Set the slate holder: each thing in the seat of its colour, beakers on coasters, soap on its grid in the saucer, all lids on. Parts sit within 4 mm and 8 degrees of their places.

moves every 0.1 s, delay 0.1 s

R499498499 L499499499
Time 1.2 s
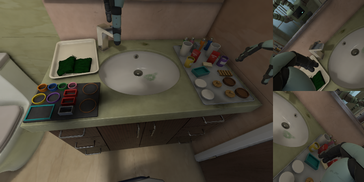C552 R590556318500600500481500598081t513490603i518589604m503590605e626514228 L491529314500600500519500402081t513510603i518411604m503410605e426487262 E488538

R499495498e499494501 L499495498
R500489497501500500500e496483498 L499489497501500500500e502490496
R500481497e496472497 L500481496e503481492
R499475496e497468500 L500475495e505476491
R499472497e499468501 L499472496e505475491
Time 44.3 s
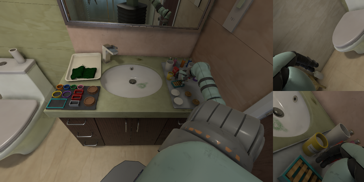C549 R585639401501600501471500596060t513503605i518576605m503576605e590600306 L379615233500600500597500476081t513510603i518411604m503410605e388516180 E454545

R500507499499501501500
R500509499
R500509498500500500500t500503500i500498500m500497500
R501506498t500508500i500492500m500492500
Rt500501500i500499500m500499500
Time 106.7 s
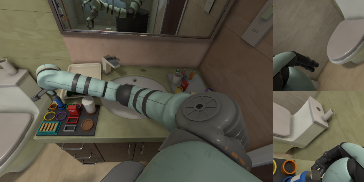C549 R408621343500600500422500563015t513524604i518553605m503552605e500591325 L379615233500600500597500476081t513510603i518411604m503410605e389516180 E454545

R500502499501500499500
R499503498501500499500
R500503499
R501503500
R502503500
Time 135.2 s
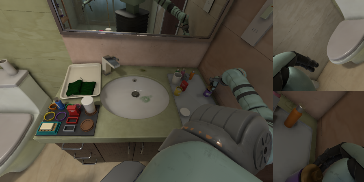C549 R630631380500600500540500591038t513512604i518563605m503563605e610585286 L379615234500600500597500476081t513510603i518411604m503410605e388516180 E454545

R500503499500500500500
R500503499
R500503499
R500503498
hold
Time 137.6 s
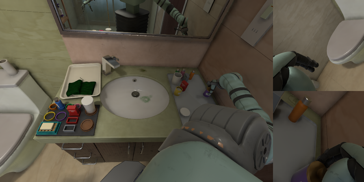C549 R630638380500600500540500591036t513514604i518563605m503562605e608587286 L379615234500600500597500476081t513510603i518411604m503410605e388516180 E454545

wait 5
R499485498500499500500
R497470499500498500500
R493458500501496500500
R487452500501494500500
R476453502500493500500
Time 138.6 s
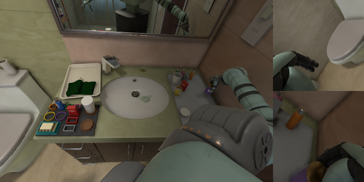C549 R628627380500600500537500593036t513514604i518562605m503562605e611582285 L379615234500600500597500476081t513510603i518411604m503410605e388516180 E454545

R466458504499492500500
R456468504500492501500
R449478504500492501500
R446487504500491500500
R445493503500491500500e497499513
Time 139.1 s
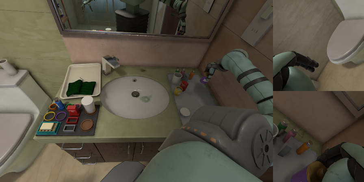C549 R609608382501600500524500597036t513514604i518562605m503562605e615573287 L379615234500600500597500476081t513510603i518411604m503410605e388516180 E454545

R444496501500491501500e495501516
R443497500500491501500
R444498499500490501500
R444498498500490501500
R444498497500490501500
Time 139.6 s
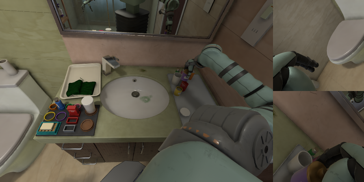C549 R578607383501600500506500600036t513514604i518562605m503562605e612572295 L379615234500600500597500476081t513510603i518411604m503410605e388516181 E454545

R444498496500490501500
R445497494500490501500
R445497493500490501500
R445497492500490500500
R445498491500490500500
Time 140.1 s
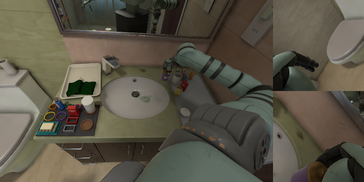C549 R547607381500600500488500599036t513514604i518562605m503562605e607568310 L379615234500600500597500476081t513510603i518411604m503410605e388516180 E454545

R445498490500490501500e477490532
R445497489500489501500e475492531
R445497488500489501500e472493531
R446497487499490501500e468499530
R446497485499490501500e465511527
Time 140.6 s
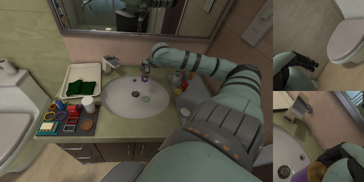C549 R517606376501600501469500595036t513514604i518562605m503562605e594562327 L379615233500600500597500476081t513510603i518411604m503410605e388516180 E454545

R446497484500489501500
R446497483500489502500
R446497482500490501500
R446498480500490501500
R447498479500490501500
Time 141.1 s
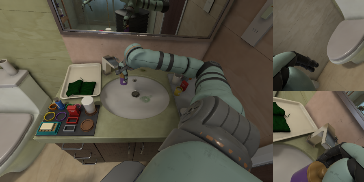C549 R488606368501600500452500588036t513514604i518562605m503562605e573571340 L379615233500600500597500476081t513510603i518411604m503410605e388516180 E454545

R448497478500490501500
R449497477500490501500
R450498476500490501500e450516501
R450498475500490501500
R451498474500491501500
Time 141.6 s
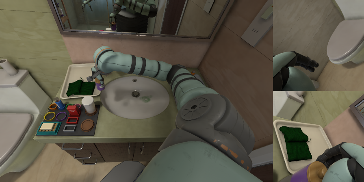C549 R459606356501600500436500577036t513514604i518562605m503562605e546580344 L379615233500600500597500476081t513510603i518411604m503410605e389516180 E454545

R452498473500491501500
R453499472500491501500
R453500471500491501500
R454504471500492500500
R456510471500492501500
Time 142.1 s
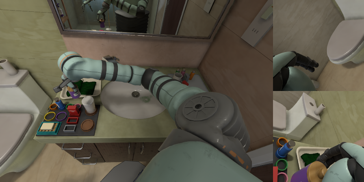C549 R432606341501600500424500565036t513514604i518562605m503562605e520583341 L379616233500600500597500476081t513510603i518411604m503410605e389516180 E454545

R461521474500492501500
R469531478500493501500
R481537486499494501500
R492538494499496501500
R499533498500498501500
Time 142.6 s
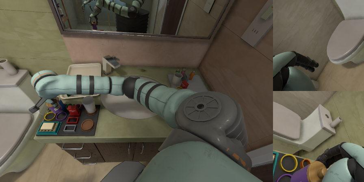C549 R413620329501600500416501553036t513514604i518562605m503562605e505587331 L379616233500600500597500476081t513510603i518411604m503410605e389516180 E454545

R502524500i498492499m501496499
R502513500
hold
hold
hold
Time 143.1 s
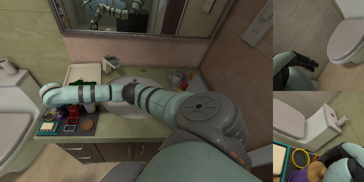C549 R412631328501600500415500552036t513514604i517563606m504562605e505592328 L379616233500600500597500476081t513510603i518411604m503410605e389516180 E454545

hold
hold
R503498501
hold
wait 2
R501499501499500501500
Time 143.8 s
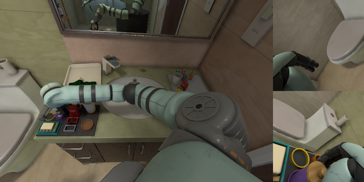C549 R412631328500600500415500552036t513514604i517563606m504562605e506592329 L379616233500600500597500476081t513510603i518411604m503410605e389516180 E454545

R501501502499500502500
R502503503499500502500
R502503502
R501503500500500501500
R501504499
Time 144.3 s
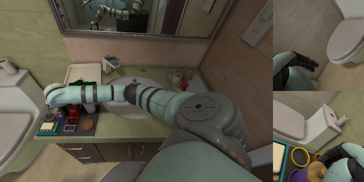C549 R412633329498600499415499552036t513514604i517563606m504562605e507593329 L379616233500600500597500476081t513510603i518411604m503410605e389516180 E454545

R501504500
R501503500
R502503500
hold
Rt500511499i500492498
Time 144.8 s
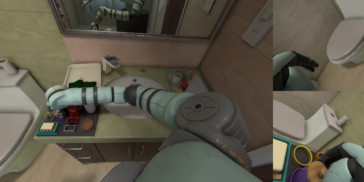C549 R412636329498600499415499552036t513514604i517563606m504562605e507594328 L379616233500600500597500476081t513510603i518411604m503410605e389516180 E454545

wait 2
R501499500t500508499i500495499m500497499
Rt500502500i500499500m500499500
R501498499t500499500i500501500m500501500
Rt500499500i500502500m500502500
R501498500t500498500i500502500m500502500
R501497500t500498500i500502500m500503500
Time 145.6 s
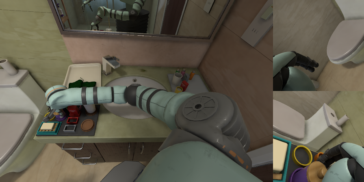C549 R412636329498600499415499552039t513512605i517564605m504563605e507594328 L379616233500600500597500476081t513510603i518411604m503410605e389516180 E454545

R501491500t500494500i500507500m500507500
R502484500t500495500m500507500
R502479500t500497500
R501477500
R501484500
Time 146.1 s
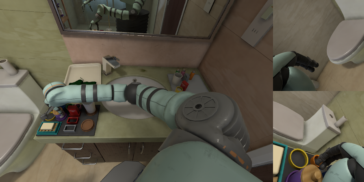C549 R412630329498600499415499552051t513507605i517571605m503571605e507592329 L379616233500600500597500476081t513510603i518411604m503410605e389516180 E454545

hold
hold
hold
R501498499e499505496
Re498517486
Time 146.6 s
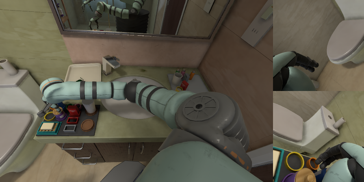C549 R412626329498600499415499552052t513507605i517571605m503571605e507591330 L379616233500600500597500476081t513510603i518411604m503410605e389516180 E454545

Re497525476
Re495526471
R501499500e493523469
Re493518473
R502499500
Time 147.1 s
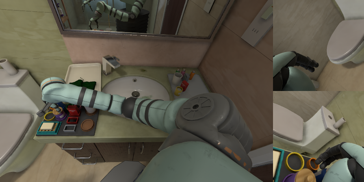C549 R412626329498600498414499552052t513507605i517571605m503571605e505602318 L379615233500600500597500476081t513510603i518411604m503410605e389516180 E454545

R502499500
hold
hold
R501496500
R502485501e499492509
R506474504500502500500t500499500i500502500m500502500e499488514
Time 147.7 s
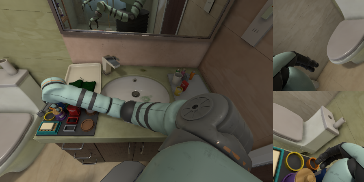C549 R412626329498600499415499552052t513507605i517571605m503571605e504604314 L379615233500600500597500476081t513510603i518411604m503410605e389516180 E454545

R519473514500505500500
R531478525500509500500
R540486532500511500500
R544492534500512500500
R546496533500513499500
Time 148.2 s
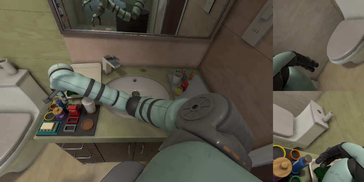C549 R424615339497600499421498562055t512506605i517573605m503573605e510603320 L379615233500600500597500476081t513510603i518411604m503410605e389516180 E454545

R547498532500513499500
R549499531500514499500
R550500529500514499500e532505505
R551500527500515499500
R551500525500515500500
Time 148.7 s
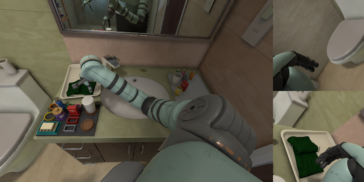C549 R449614356498600500439499579055t512506605i517573605m503573605e527608323 L379615233500600500597500476081t513510603i518411604m503410605e389516180 E454545

R552500523500515500500
R553500520500515499500
R554500518500516499500
R555500516500516499500
R556500513500516499500
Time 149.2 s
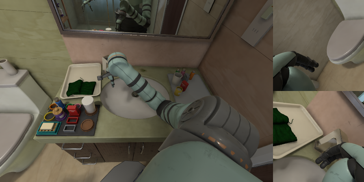C549 R477614368497600500464499593055t512506605i517573605m503573605e544611321 L379615233500600500597500476081t513510603i518411604m503410605e389516180 E454545

R556500510500516499500
R557500507500517499500e529502488
R557500504500517499500
R557500502500516499500
R557500499500516499500
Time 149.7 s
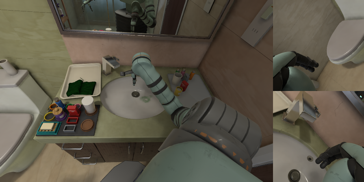C549 R508615374498600501494499600055t512506605i517573605m503573605e560613314 L379615233500600500597500476081t513510603i518411604m503410605e388516180 E454545

R557500496500517499500
R556500493499517499500
R556501490499516499500
R556501488500516499500e523501476
R555500485500516499500e522500475
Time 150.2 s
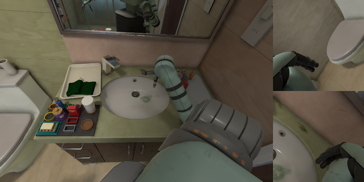C549 R538615371498600500524500597055t512506605i517573605m503573605e572615302 L379616234500600500597500476081t513510603i518411604m503410605e388516180 E454545

R555500483499515499500e519500473
R554500481499515499500e518499471
R553500478500515499500e517498469
R553501476500515499500e516497468
R552501475499515499500e515496467
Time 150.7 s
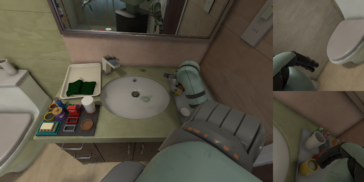C549 R567615362499600501550500586055t512506605i517573605m503573605e583614287 L379615234500600500597500476081t513510603i518411604m503410605e388516180 E454545

R551503473499514499500
R549507472500514500500
R545515472500513500500
R541522474499512499500
R530529480499511499500
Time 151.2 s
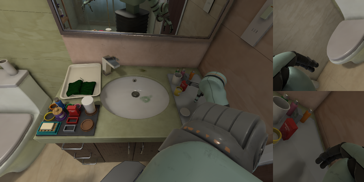C549 R594620348499600500571500570055t512506605i517573605m503573605e589612267 L379616234500600500597500476081t513510603i518411604m503410605e388516181 E454545

R520533486500509499500
R510529493500506500500
R504522497500503500500e501498491
R500512499e505496494
R500503500e502498498
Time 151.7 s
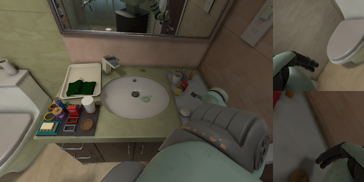C549 R604635341500600500580500560055t512506605i517573605m503573605e587611256 L379615234500600500597500476081t513510603i518411604m503410605e388516181 E454545

Re500499500
hold
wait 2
R500499499
R499499499
hold
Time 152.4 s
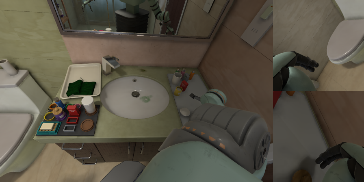C549 R604637342500600500580500560055t512506605i517573605m503573605e588611255 L379616234500600500597500476081t513510603i518411604m503410605e388516181 E454545

hold
R500499500500501500500
hold
R501504499e504497497
R501514499e509492494
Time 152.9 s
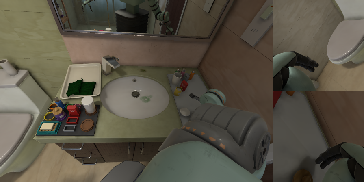C549 R603637342500600500581500559055t512506605i517573605m503573605e587611255 L379616234500600500597500476081t513510603i518411604m503410605e388516181 E454545

R501518499e508492494
R501514499
R501509499t500506500i500494500m500494500
R500504499t500511500i500489500m500489500
R500501500t500503500i500498500m500499500
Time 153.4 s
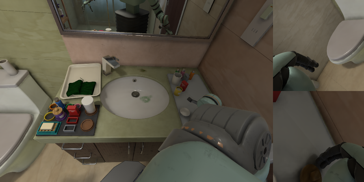C549 R604645341500600500581500559053t513507605i517572605m503572605e590609253 L379616234500600500597500476081t513510603i518411604m503410605e388516181 E454545

Rt501508500i500496500m500498500
Rt500498500i501500500m500496500
R500499499t500502500i500497500m500497500
Rt500505499i500495499m500498499
Rt501510498i500494499m500499499
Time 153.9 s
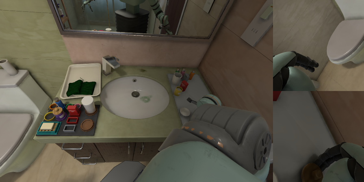C549 R604645341500600500581500559041t513512605i518566605m503565605e590609253 L379616234500600500597500476081t513510603i518411604m503410605e388516181 E454545

Rt501509499
Rt501509499i500493500m500496500
Ri500492499
R500493501500499500500
R498481504500497500500t500509499
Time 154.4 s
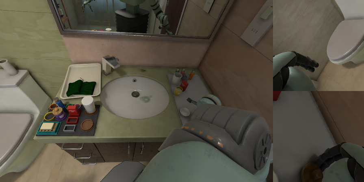C549 R604645341500600500581500559038t513514604i518565605m503564605e590609253 L379616234500600500597500476081t513510603i518411604m503410605e388516181 E454545

R492476512500494500500
R485478524501490500500
R479484533500486500500
R476491537500483500500e510497534
R480487531500483500500e513491528
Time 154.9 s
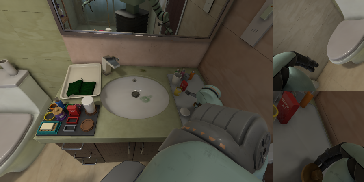C549 R597636351500600500571500570038t512514605i518564605m503564605e593608263 L379616234500600500597500476081t513510603i518411604m503410605e388516181 E454545

R488473517500483500500
R493465510501482501500
R493468510501482501500
R488478518500483500500
R481492530500483500500
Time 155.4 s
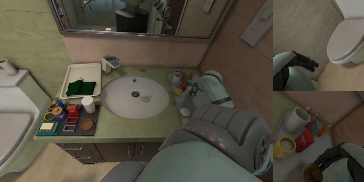C549 R590623362500600500544500590038t512514605i518564605m503564605e601601273 L379615234500600500597500476081t513510603i518411604m503410605e388516181 E454545

R478504535500484501500t502510498i499494499
R480511531501487500500
R485515522501490500500
R492517511501494500500
R497514504501497500500
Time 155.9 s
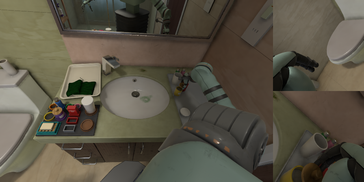C549 R580626378500600499518500598038t513514604i518565605m503564605e600600287 L379615234500600500597500476081t513510603i518411604m503410605e388516180 E454545

hold
R500500499
Rt500510499
hold
R500499499500500501500
